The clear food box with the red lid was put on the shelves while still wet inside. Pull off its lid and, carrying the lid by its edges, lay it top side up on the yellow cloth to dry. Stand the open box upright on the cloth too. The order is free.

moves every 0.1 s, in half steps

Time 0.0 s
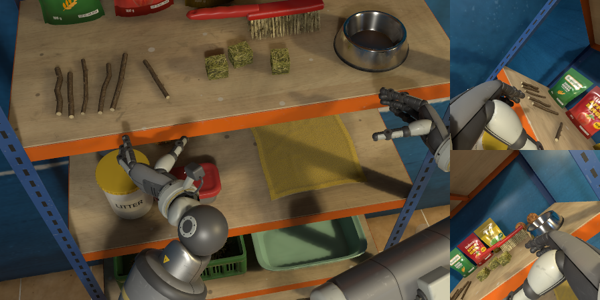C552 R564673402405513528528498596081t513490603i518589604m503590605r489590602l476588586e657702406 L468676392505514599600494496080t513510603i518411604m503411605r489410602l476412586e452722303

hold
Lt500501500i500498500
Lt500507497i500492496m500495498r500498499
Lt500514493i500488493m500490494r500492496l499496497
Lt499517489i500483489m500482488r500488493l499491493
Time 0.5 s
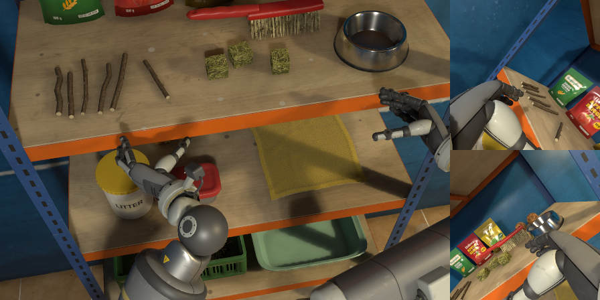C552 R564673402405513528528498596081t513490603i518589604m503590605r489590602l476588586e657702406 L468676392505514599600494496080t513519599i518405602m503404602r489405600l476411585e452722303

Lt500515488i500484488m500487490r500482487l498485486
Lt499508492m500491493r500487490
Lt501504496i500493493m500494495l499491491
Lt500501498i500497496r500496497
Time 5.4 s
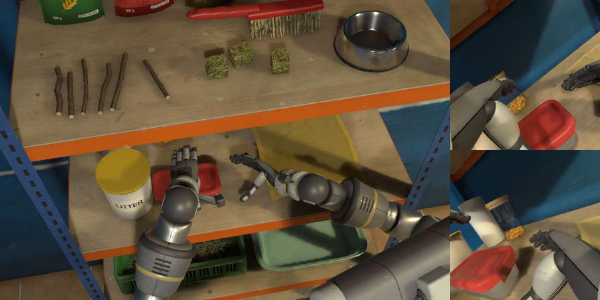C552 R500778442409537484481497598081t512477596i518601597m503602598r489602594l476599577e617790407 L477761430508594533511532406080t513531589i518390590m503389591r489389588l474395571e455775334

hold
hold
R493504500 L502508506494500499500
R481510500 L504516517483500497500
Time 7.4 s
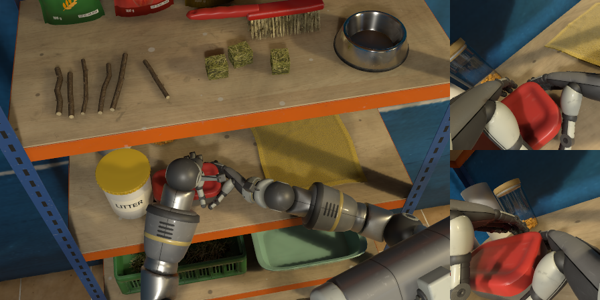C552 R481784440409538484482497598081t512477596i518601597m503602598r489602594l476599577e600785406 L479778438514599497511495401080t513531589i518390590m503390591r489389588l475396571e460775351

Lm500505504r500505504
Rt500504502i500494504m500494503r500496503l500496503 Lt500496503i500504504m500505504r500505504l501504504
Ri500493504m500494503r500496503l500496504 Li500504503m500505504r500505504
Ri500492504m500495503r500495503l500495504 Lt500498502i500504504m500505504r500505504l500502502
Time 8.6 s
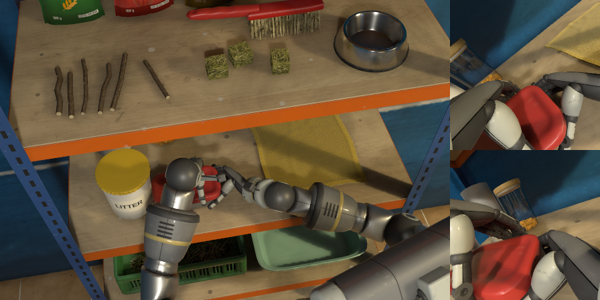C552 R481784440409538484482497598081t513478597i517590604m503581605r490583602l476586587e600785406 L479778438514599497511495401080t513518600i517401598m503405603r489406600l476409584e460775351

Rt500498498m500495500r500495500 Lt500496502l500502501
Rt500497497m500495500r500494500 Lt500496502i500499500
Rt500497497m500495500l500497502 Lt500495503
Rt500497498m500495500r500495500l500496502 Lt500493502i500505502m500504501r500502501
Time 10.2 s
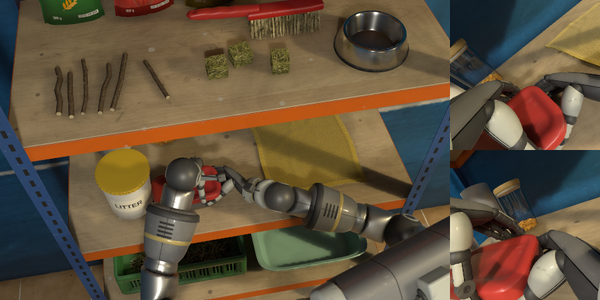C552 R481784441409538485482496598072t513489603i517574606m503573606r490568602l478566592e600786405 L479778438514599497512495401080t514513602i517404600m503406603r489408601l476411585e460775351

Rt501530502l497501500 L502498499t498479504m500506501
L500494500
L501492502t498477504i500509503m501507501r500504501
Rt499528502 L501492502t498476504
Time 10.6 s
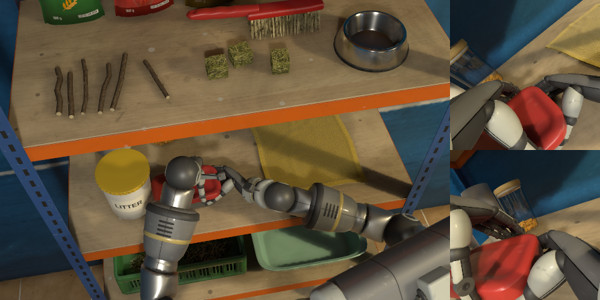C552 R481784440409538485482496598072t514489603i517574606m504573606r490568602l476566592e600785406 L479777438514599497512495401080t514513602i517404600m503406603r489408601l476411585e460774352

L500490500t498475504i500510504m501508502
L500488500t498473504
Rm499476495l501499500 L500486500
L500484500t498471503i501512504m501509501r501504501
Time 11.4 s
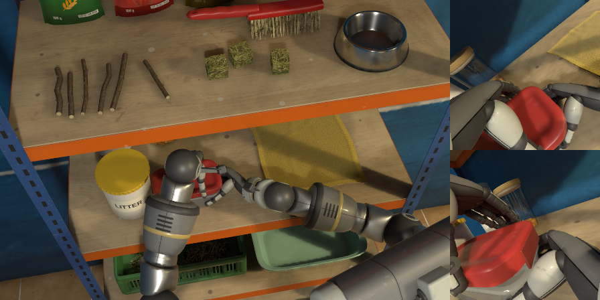C552 R481784441409538484482497598072t514489603i517574606m503572606r489566602l477565592e600785406 L480770438514599496512495401080t514511602i517404600m503406603r490408601l476411585e460772354

L508470502
L508468502t498465502i500516505m501513502l500504502
L507470503
L503480501
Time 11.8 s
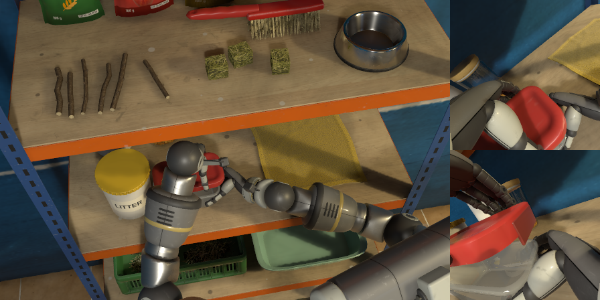C552 R481784440409538484482497598072t514488603i517574606m503572607r489566602l477565592e600785406 L481764439514599496511495401080t514511603i517404600m503406603r490407601l476411585e460769358

L502492499l501502501
hold
Rt496528503
hold
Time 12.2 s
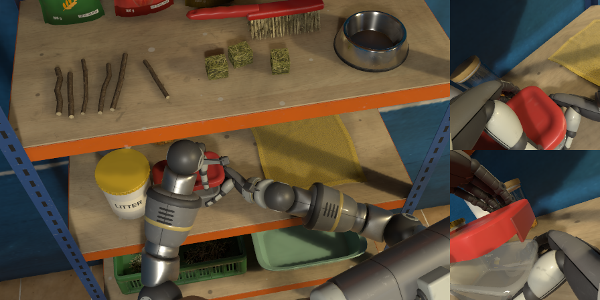C552 R481784440409538484482497598072t514488603i517574606m503572607r489566602l477565592e600785406 L482763438514599496511495401080t514511603i517404600m503406603r490407601l476410584e460769358

R510488501e512488511 L509498506
R525468498e531476525 L523492516
R554466495500502500500e555486526 L546492534
R581482492498504501500e576508514 L569496550
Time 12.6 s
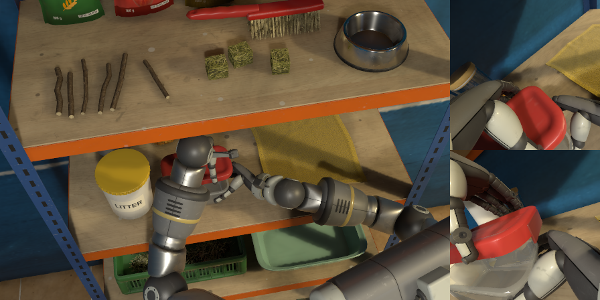C552 R489779440409538486483497598072t513489602i517574606m503572607r489566602l477565592e607782410 L488762444514599496511495401080t514511603i517404600m503406603r490407600l476410584e463768364

R597496494498506501500 L584500559502502499500
R598498496500506500500 L588498562
R595500500500506500500t498528503m501476495r501499501e585526492 L586498561
R595500507500508500500 L586498561t497465502i501515505r500507502l500503502
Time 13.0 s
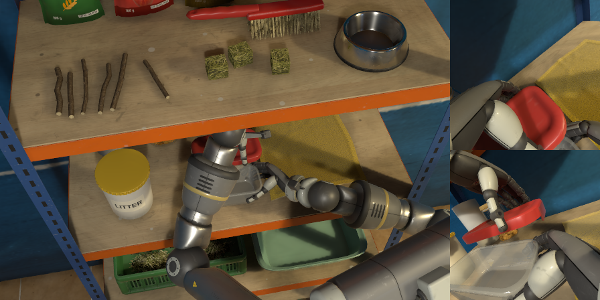C552 R507779439408538489487497599072t513489603i517574606m503572607r489566602l477565592e625787409 L505762455515599497511495401080t514511603i517404600m503406603r490407600l476410584e474768378

R596502511500510500500 L587500560499500498500
R594498515501510502500 L587500560501502497500
R591498519501512502500 L586500561l500505503
R590500524500512500500 L586500561
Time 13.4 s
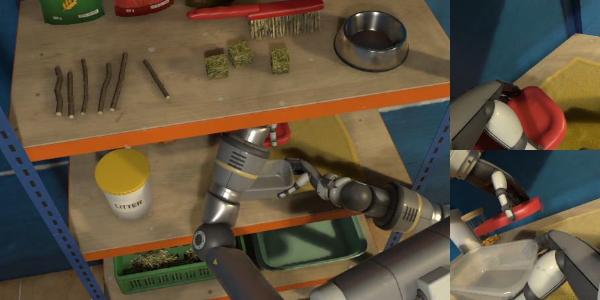C552 R530779444407537498497496600072t513489603i518574606m504573607r490566603l477565592e643790406 L526762470516599496509495401080t514511603i518404600m504406603r490407601l476410585e488764391

R590500532500512500500 L586506561
R590502534498514501500 L586516561
R584502536498514501500 L581528557502502499500
R576504536500514500500 L576542553
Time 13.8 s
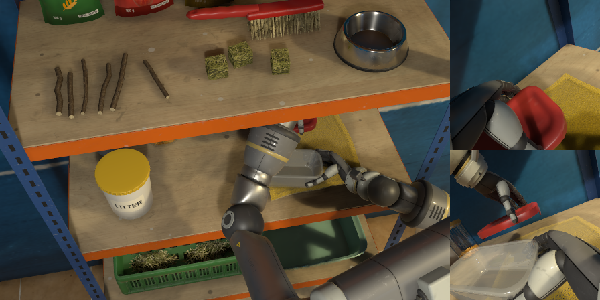C552 R547779450407537506505497600072t513489603i518574606m504573607r490566603l477565592e658788402 L542765481516599496509495401080t514511603i518404600m504406603r489407601l476411585e504761399

R561508531500512500500 L559556543
R543510525500510500500 L540566529
R522514515 L521566517
R508512504 L509558506
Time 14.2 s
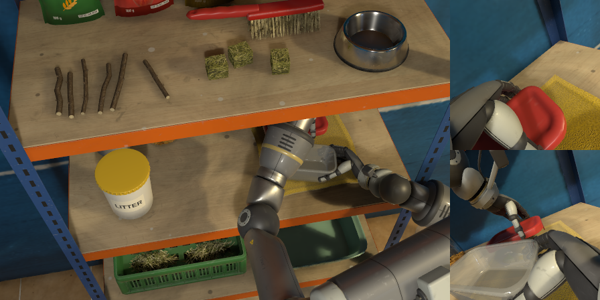C552 R557782456408538513512497599072t513489603i518574606m504573607r490566603l477565592e664788398 L551780489516599496508495400080t514511603i518404600m504406603r489407601l476411585e513764401

R502510499 L502546499e495522492
R499508498t499528503r500498500 L499534498e491514494
L497520499
R500502500t501537502i499479497m500477494r500494498 Lt497465502i500514505m500512502r501508502l501505503
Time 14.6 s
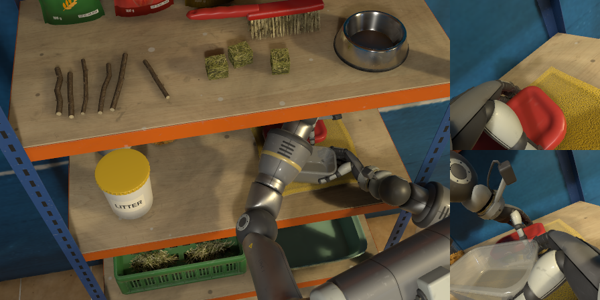C552 R557783456408538512512497599072t513489603i518574606m504572607r490566603l477565592e665788398 L551786489517599497509495400080t514511603i518404600m503406603r490407601l476410585e512768400

Rt501540503l500497500 L500500500
hold
Rm499480495 Lt497467502i500513504
Rt500535505i500485499m499484497r500501500l500504500 Lt498484503i500506502m500506501r500503501l500502502
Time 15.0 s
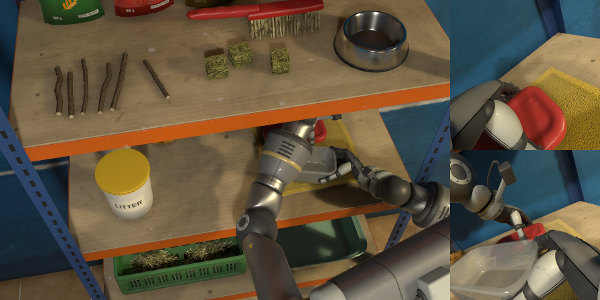C552 R557783456408538512512497599073t514487602i517573605m503572607r489565602l477563592e665788398 L551786489516599497509495400080t514511603i518404600m503406603r490408601l476411585e512768400

R499500496t501514504i501505499m500505498r500514500l500516497 Lt499500500i501500500m500499500r500499500l500499500
Rt501496497i501524493m500522494r500533495l496532488 Lt500501500i500499500
R499500496t500487493i501527491m500526493r500534492l498530486 Lt500500499m500499499r500499499l500499499
R499500496t497482490i501525489m500523492r500524492l501518490 Lt500499500i500499500m500499499r500499499l500499499
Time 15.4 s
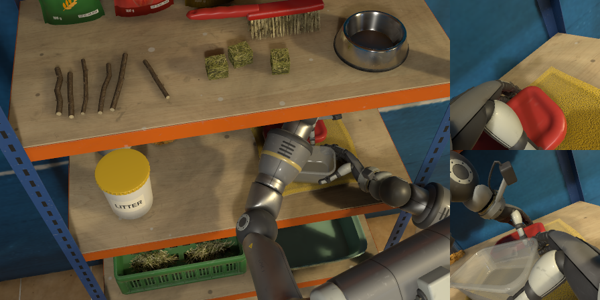C552 R557783455408537513512497599081t515482600i518598599m503594601r489597597l474594581e665788397 L551786489516599497509495400080t514514601i518401599m503404603r490406600l476410584e512768400

R499500496t495489493i500511494m500515493r500512494l502508494 Lt500500499i500499498m500498498r500498498l500498499
Rt497497497i500503498m500506496 Lt499504497i500495495m500495496r500494496l500495496
R499500498t500500499i500499501r500502499l500503497 Lt499511493i500491492m500492494r500491494l500490492
R502494499t502500500 L500492500t499513492i500490492m500490493r500490494
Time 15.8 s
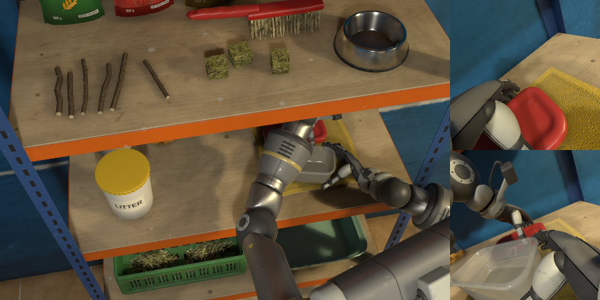C552 R556783454408537512512497599081t512475595i518604595m503604596r489604593l476599577e665789397 L551786489516599497509495400080t513521597i518395593m503398598r489399595l476404580e512768400

R506484498 L500478500t498509494i500494496m500493495r500492495
R512468500i500499500 L500458500t499504497i500499500l499496496
R516454499 L500442500t500501499i500502502r500498498l499496496
R519442490 L496430491504500499500i500503502
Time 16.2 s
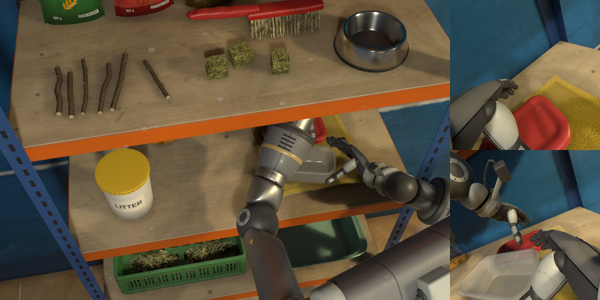C552 R559775454408537513512497599081t513475595i518603596m503604596r489604593l476600576e667785399 L551776488516599497508496400080t513527593i518393592m503393594r489393591l475398574e513763401

R526436478 L492422477510500501500
R524444463 L483434459519500504500
R517460453 L478454445528500506500
R511474452 L477476439529500505500
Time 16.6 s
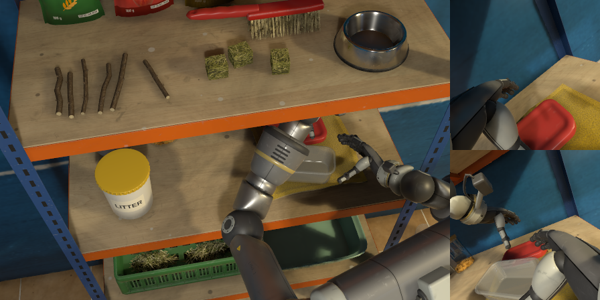C552 R564764446408537513512497599081t513475595i518603595m503604596r489604593l476600576e672780399 L548764479514598513508512401080t513527593i518394593m503393594r489393591l475397573e504765398

R510480453 L477480443527500504500
R510484460 L481482450522500505500
R509486466 L487484458518500502500
R505492478 L491492472513500501500e472508480
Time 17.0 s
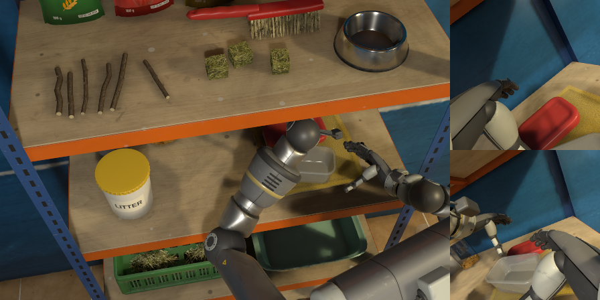C552 R566761437408537513512497599081t513475595i518603595m503604596r489604593l476600576e674779397 L544760470511595529508528404080t513527593i518394593m503393594r489393591l475397573e494772391

R502496492 Le485500491
L499498498
L501500502
hold
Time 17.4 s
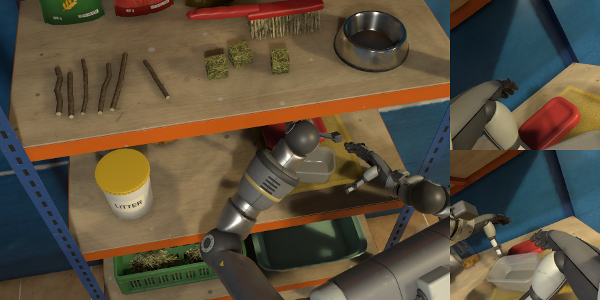C552 R566761437408537512512497599081t513475595i518603595m503604596r489604593l476600576e675779397 L544760469511595530508529405080t513527593i518394593m503393594r489393591l475397573e492772390

hold
hold
hold
hold
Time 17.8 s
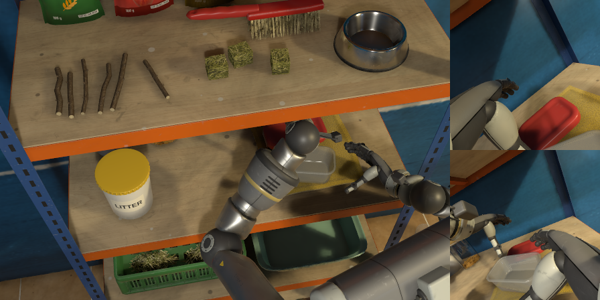C552 R566761437408537512512497599081t513475595i518603595m503604596r489604593l476600576e675779397 L543760469511595530508529405080t513527593i518394593m503393594r489393591l475397573e492771390

hold
hold
hold
hold
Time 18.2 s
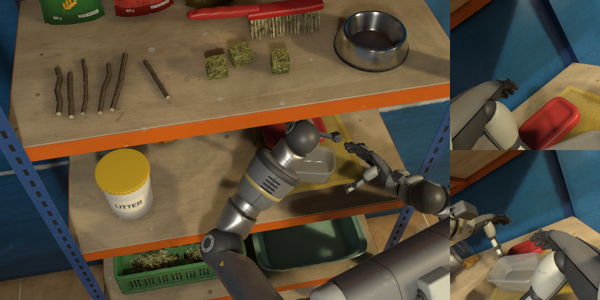C552 R566761437408537512512497599081t513475595i518603595m503604596r489604593l476600576e675779397 L544760469511595530508529405080t513527593i518394593m503393594r489393591l475397573e492771390

done
